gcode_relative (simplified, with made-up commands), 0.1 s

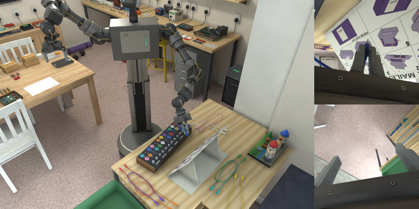R 373 -512 1388, 0 0 -100, 0 100 0, 110. L 720 286 977, 69 18 -70, 12 93 35, 10. Base. Camera 1840 -12 2115, -78 8 -62, 11 99 -2

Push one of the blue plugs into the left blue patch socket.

T2 G91 G1 X-11.9 Y-10.4 Z-1.3 A-3.5 B0.5 C6.0 S0.0
